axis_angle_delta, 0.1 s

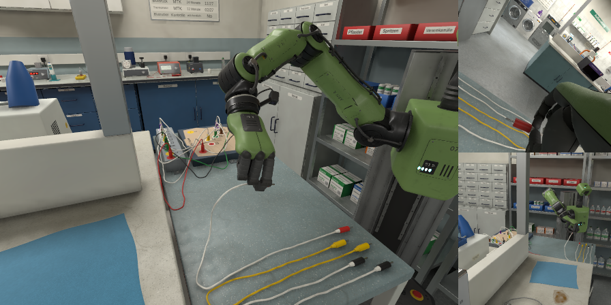R 559 -354 159, 16 -1 -99, 69 71 11, 0, tips 18 37 106, 20 53 107, 7 45 63, -10 43 56. Base. Camera 887 -210 411, -77 -45 -45, -51 86 1

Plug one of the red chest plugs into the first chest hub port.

position: 0.2 0.0 0.1; rotation: -0.90 -0.39 -0.21 0.4; thumb: 0.1 0.6 -0.3; index: 0.0 -0.6 -0.3; middle: 0.0 -0.1 0.1; ring: 0.0 0.0 0.0
base: 0.0 0.0 0.0
